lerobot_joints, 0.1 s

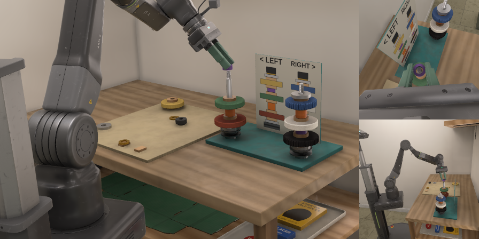R joints 0 37 79 -43 69 -73, 604 -191 230, 2 -64 -77, -100 -2 0, 25. Torso joints 471. Base. Camera -926 -705 617, 87 38 -32, 38 -92 -6
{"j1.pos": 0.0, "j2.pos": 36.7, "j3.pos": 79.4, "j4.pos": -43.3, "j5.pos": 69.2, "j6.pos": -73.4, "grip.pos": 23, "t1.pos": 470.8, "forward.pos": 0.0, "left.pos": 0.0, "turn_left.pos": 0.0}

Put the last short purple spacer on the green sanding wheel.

{"j1.pos": 0.3, "j2.pos": 37.2, "j3.pos": 79.7, "j4.pos": -43.5, "j5.pos": 68.5, "j6.pos": -73.0, "grip.pos": 16, "t1.pos": 470.8, "forward.pos": 0.0, "left.pos": -0.1, "turn_left.pos": 0.0}
